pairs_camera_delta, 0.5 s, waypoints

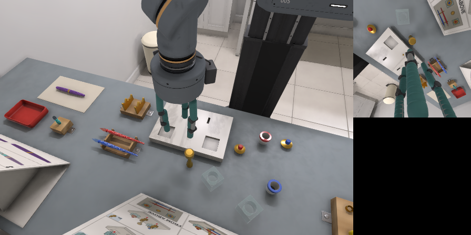R 10 18 517, 4 59 80, -33 77 -55, 56. Camera 571, -6 -60 -80

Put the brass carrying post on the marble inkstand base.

position x=+22 y=+54 z=-6 rotation rx=-1.1 ry=-7.8 rz=-12.3
